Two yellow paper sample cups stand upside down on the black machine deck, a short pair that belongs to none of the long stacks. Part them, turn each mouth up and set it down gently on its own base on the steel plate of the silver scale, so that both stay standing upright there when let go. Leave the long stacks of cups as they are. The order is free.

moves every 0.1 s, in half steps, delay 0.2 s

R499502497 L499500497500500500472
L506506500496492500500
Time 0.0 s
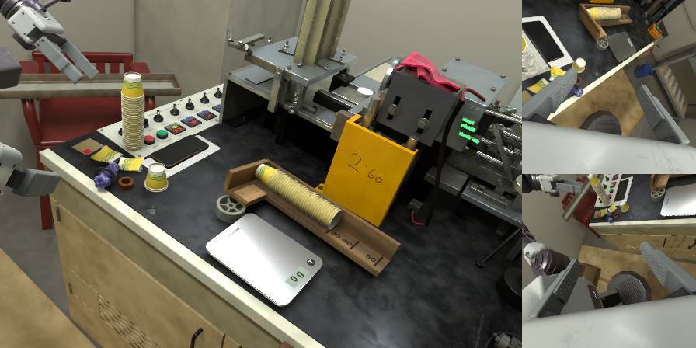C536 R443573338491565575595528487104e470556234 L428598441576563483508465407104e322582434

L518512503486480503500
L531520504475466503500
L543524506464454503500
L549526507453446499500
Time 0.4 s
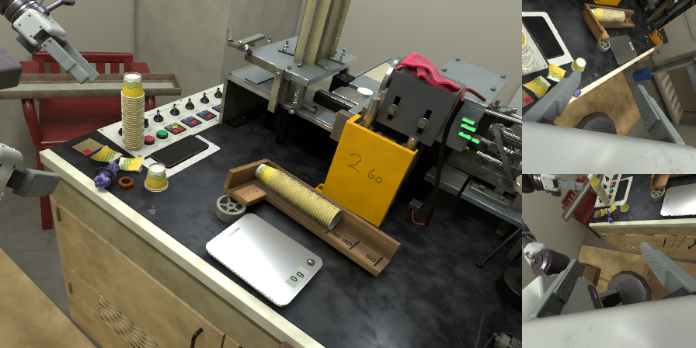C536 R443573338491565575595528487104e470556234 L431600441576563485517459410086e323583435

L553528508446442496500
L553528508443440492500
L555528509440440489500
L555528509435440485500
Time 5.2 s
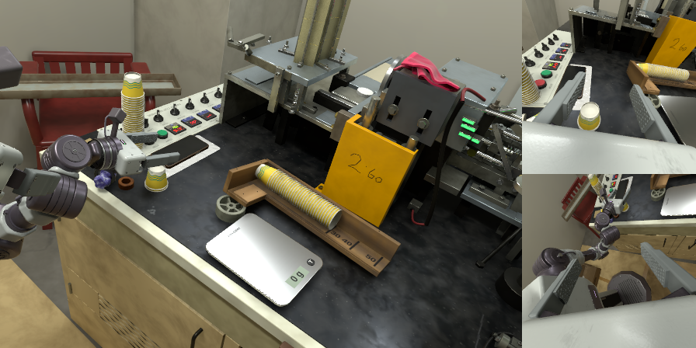C536 R443573338491565575595528487104e470555234 L467640447565525572575499433076e395675389

L469548486498470506500e525504379
L476536490501478507500e513500415
L483524495504484506500e505498444
L490514498505490504500e503496467
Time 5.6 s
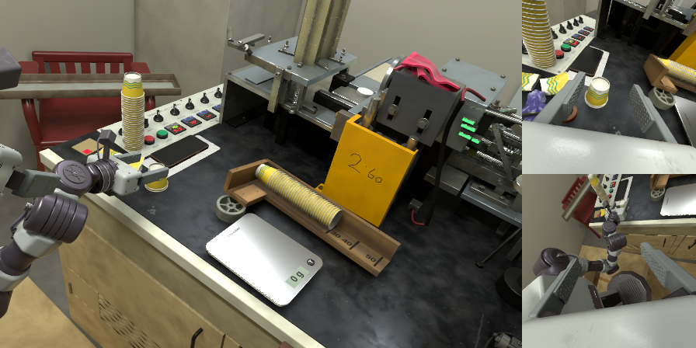C536 R443573337491565575595528487104e470555234 L461650444549530582586497449076e400678367

L496506499e503498486
L498502499500498500500e505498498
Le506498500
hold
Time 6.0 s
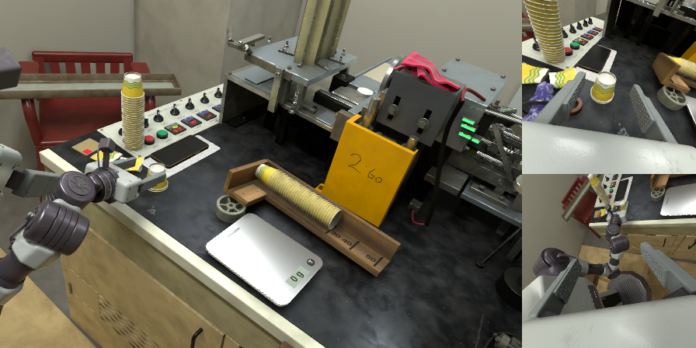C536 R443573337491565575595528487104e470555234 L459652443543529585589500455076e399678359

hold
hold
hold
L497502501
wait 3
L505518515500500500488e490504509
L510534528e476508516
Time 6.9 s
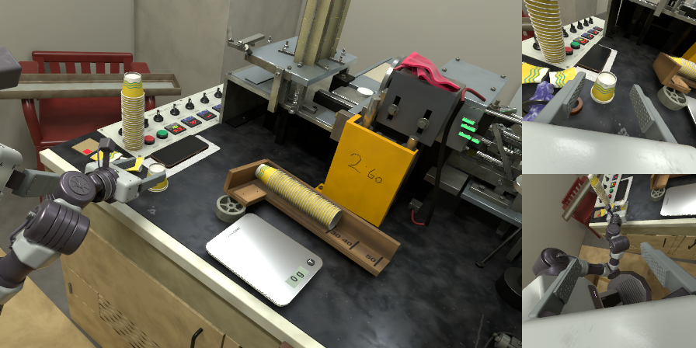C536 R443573338491565575595528487104e470555234 L459652444543529585589500455076e399678359

L513542537e468508530
L514540536e467508541
L510532530
L507524520
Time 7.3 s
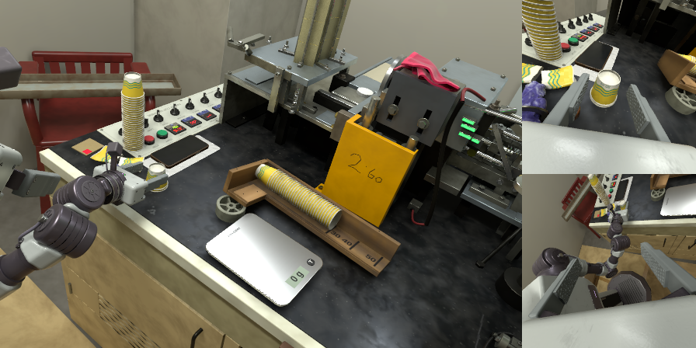C536 R443573338491565575595528487104e470555234 L462659450543529586589500455064e393679365

L503512510
L499506502
hold
L498500499500500500481
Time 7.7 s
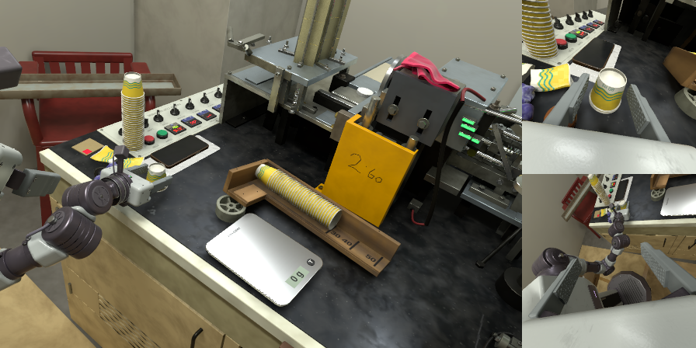C536 R443573338491565575595528487104e470555234 L463662453543529585589500455064e391679368

L498500499
hold
hold
hold
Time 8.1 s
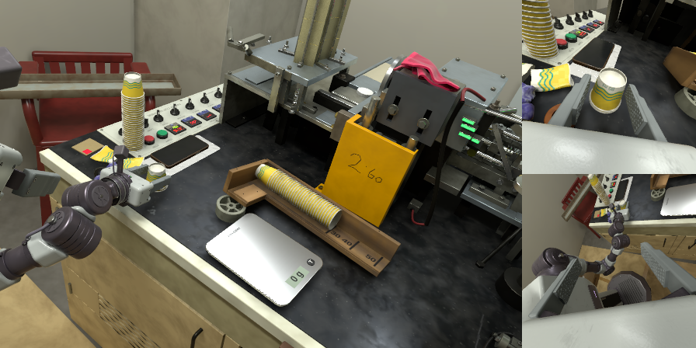C536 R443573338491565575595528487104e470555234 L463662453543530585589500455054e391679368

hold
L498500499
L500488500
L500474500
L498458499
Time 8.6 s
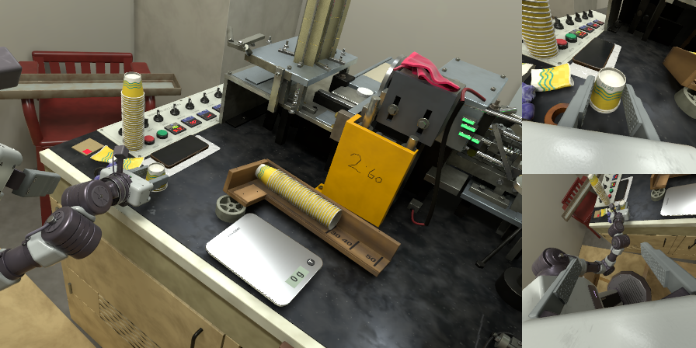C536 R443573338491565575595528487104e470555234 L463662453543530585589500455046e391679368

L498448499
L500450500e574482478
L500460500e568480469
L498478499e545486475
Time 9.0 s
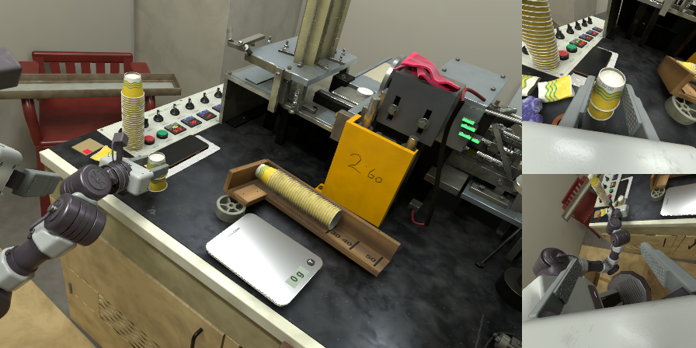C536 R443573338491565575595528487104e470555234 L463653453543529585589500455046e399678367

Le520494488
hold
L497500501
hold
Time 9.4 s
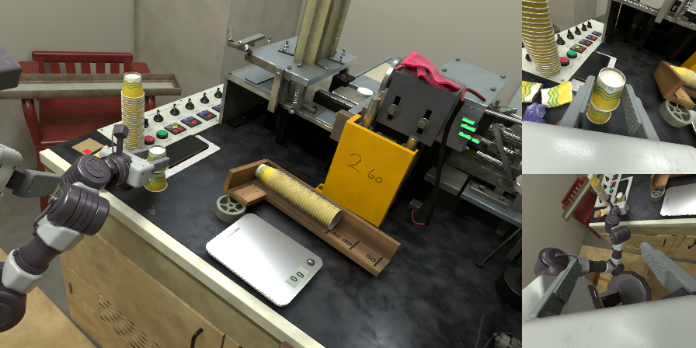C536 R443573337491565575595528487104e470555234 L463649453543530585589500455045e408675362

hold
L514498482503502503500
L530494462510506513500
L549490442523516533500e515492463
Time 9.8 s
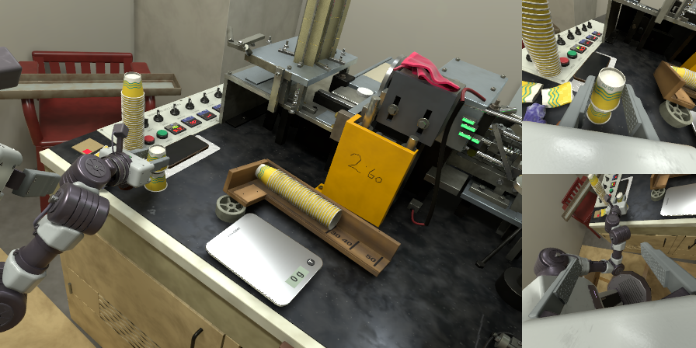C536 R443573338491565575595528487104e470555234 L464648452543529585589501455045e409675361

L560488431537526553500e504498480
L564490431547532566500e496500490
L563490435552534570500e493502501
L561494438555534572500e493502501
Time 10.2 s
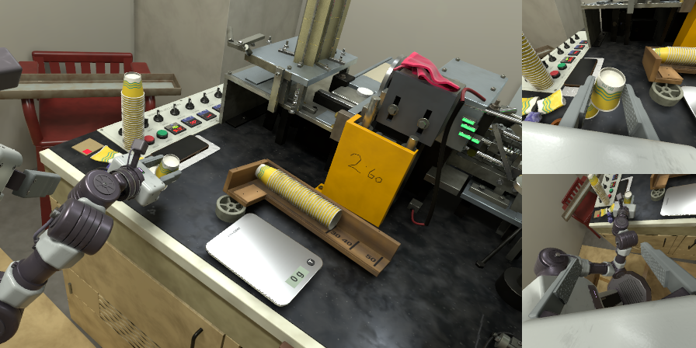C536 R443573337491565575595528487104e470555234 L476646439548524585574541447045e410674355

L560496442557532572500e496502500
L560498446558530570500
L559498448561528569500
L557500449562526570500
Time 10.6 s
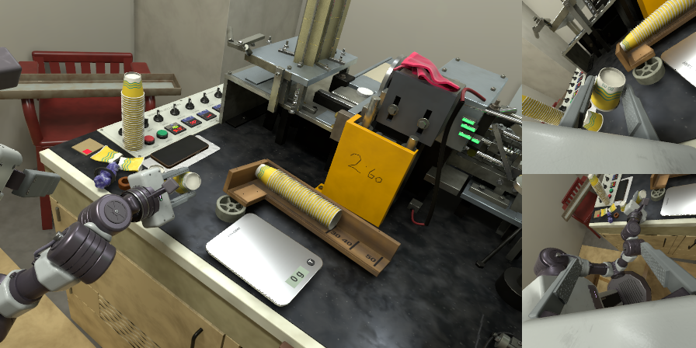C536 R443573337491565575595528487104e470555234 L489644427556517581528588462045e408674355

L556500451565524569500
L558500452566522567500
L558502452568522566500e513498522
L559500450569520564500e516496524
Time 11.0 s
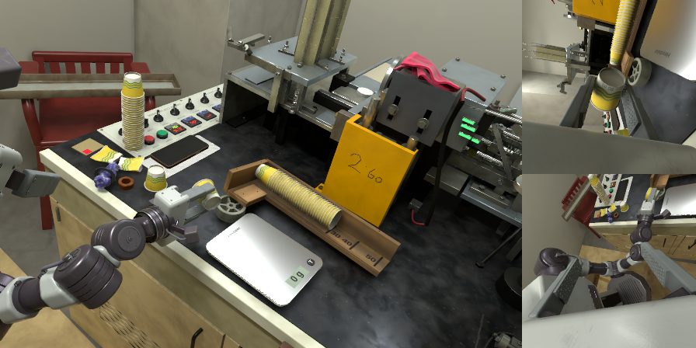C536 R443573337491565575595528487104e470555234 L500644417562510578483599501045e409674356

L559500448571518565500e522492522
L563504445572514563500e528488516
L565512444571512559500
L566520447568512555500
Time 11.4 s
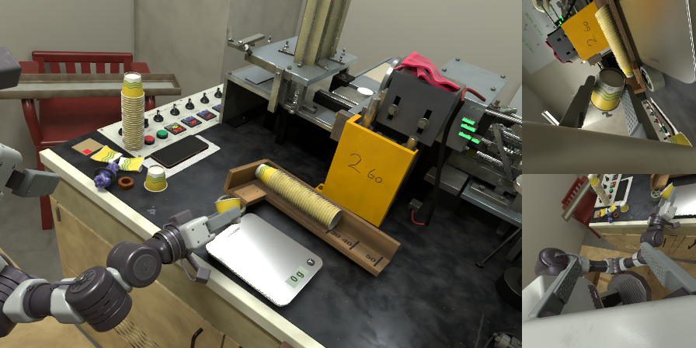C536 R443573337491565575595528487104e469555234 L512644407569503573445568549045e411674360

L565526451562510549500
L556532458550506537500
L546534467533504526500
L533530477516502513500
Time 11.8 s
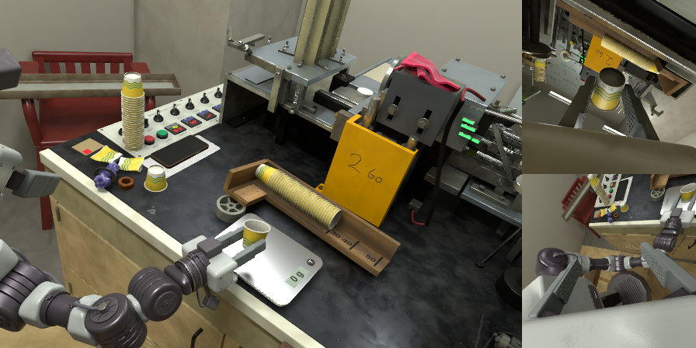C536 R443573337491565575595528487104e469555234 L528649395574495567433509574045e419670361

L522522483505502504500
L510514491
hold
hold
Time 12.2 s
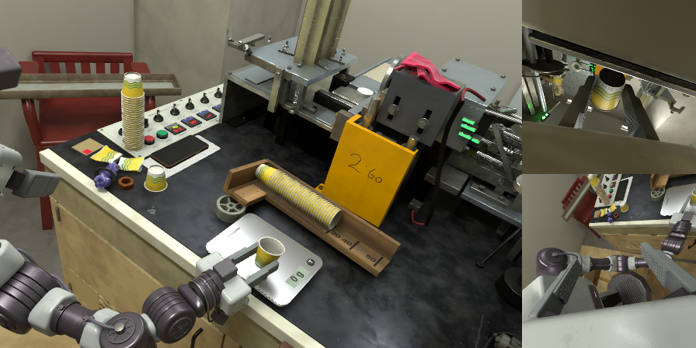C536 R443573337491565575595528487104e469555234 L533654391575495566434500575045e422669360

hold
hold
L499510504
L498518506
L496522505
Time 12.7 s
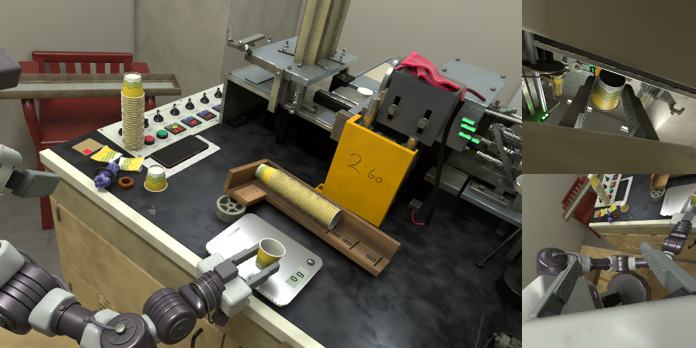C536 R443573337491565575595528487104e469555234 L533655391575495566434500575045e422669359

L497520503
L494516500
L491512496
L490508494
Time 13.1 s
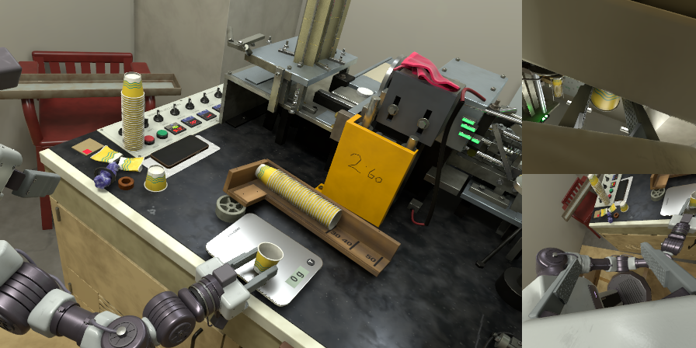C536 R443573337491565575595528487104e469555234 L533658392575495566434500575045e421669359

L493506495
L497504497
L498502499500500500515
hold
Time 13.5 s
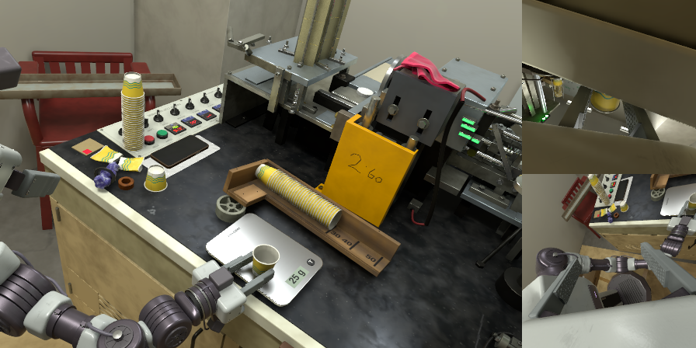C536 R443573337491565575595528487104e469555234 L532660391575495566434500575045e420670359

L497500501
hold
L494500498
L484496487
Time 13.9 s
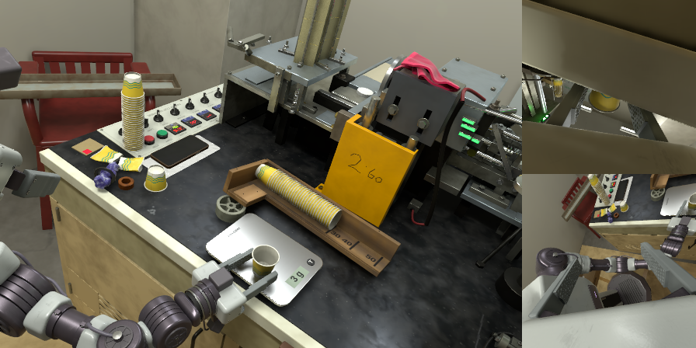C536 R443573337491565575595528487104e470555234 L532660391575495566434500575060e420670359

L468492472
L448488458
L433484456495500496500e462516483
L422470486472496478500
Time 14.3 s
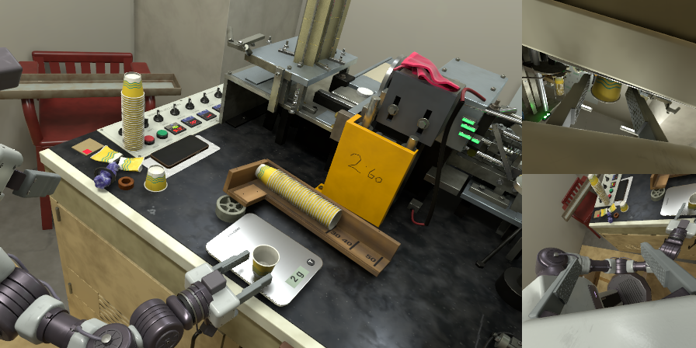C536 R443573337491565575595528487104e469555234 L526658386575495566434500575060e415672356

L418460528445492459500
L424460556429490446500
L433464566425488440500
L439470566426486436500e489504496
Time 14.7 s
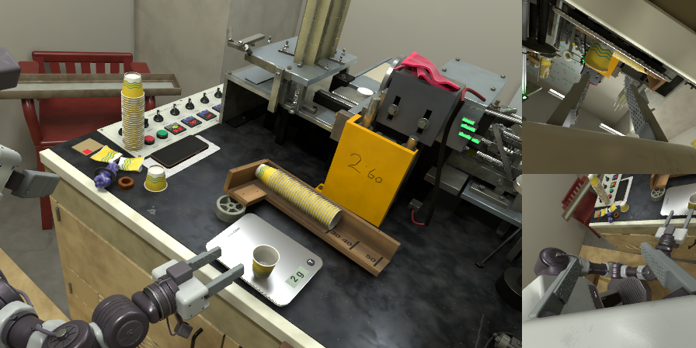C536 R443573337491565575595528487104e470555234 L512652386573499569435531569060e408675354

L443476563428484437512e496502500
L445484562431482436500e501500507
L446488560431480436500e502500505
L444496559433480435500
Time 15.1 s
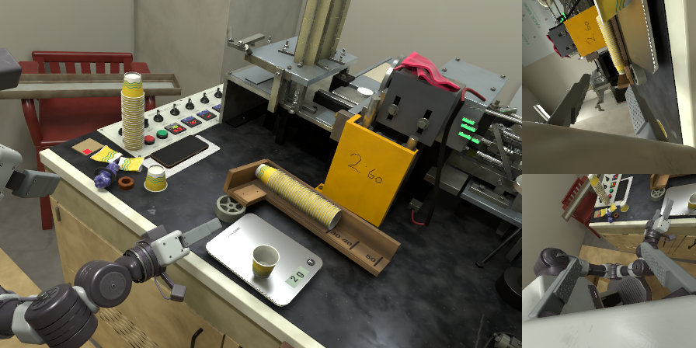C536 R443573337491565575595528487104e470556234 L500646399567506574457585532062e404676353

L445500558436478434500
L447504558437476432500
L447506558437474432500
L444510559439472431500
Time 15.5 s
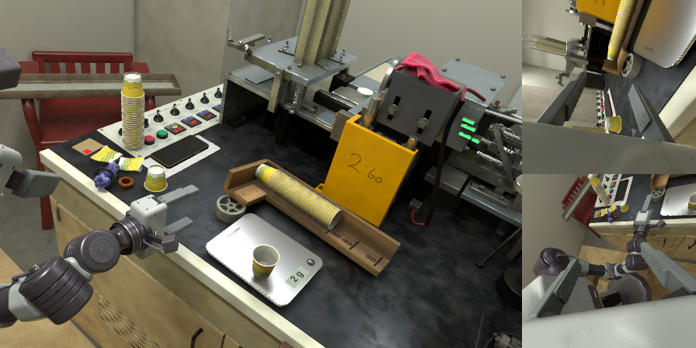C536 R443573337491565575595528487104e470555234 L487645413559514579508597477072e402676354

L444512559442470430500
L443516563444470430500e503500499
L440518564445468428500e502500494
L438520564449468432500e500500500
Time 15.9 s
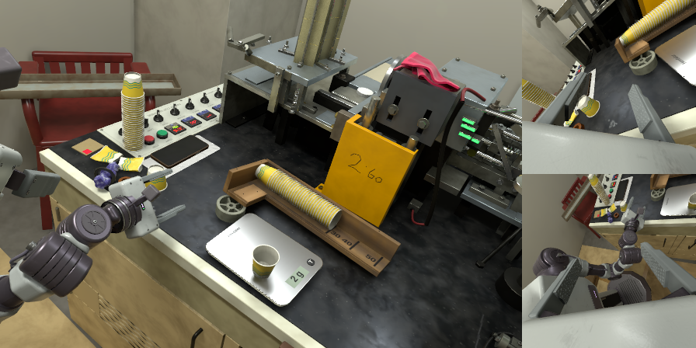C536 R443573337491565575595528487104e470555234 L477647424552521583552569450072e402676354

L441522561457470440500e499500502
L448522555466474450500e494502504
L455522547473480459500e493502501
L464518535484488474500e490502498
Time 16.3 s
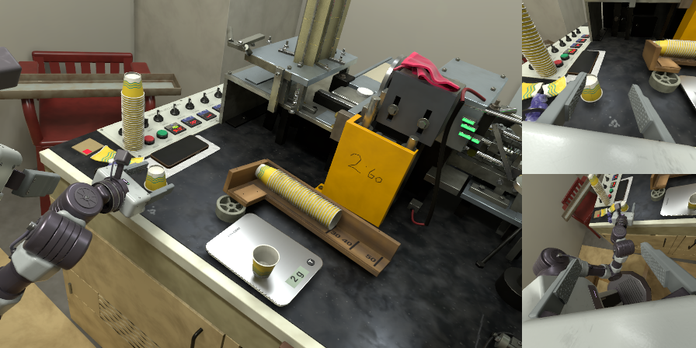C536 R443573337491565575595528487104e470555234 L464651439545528585586514450072e401677355

L475514525493494491500e488504502
L486508514499498497500e493502506
Le500500504
hold
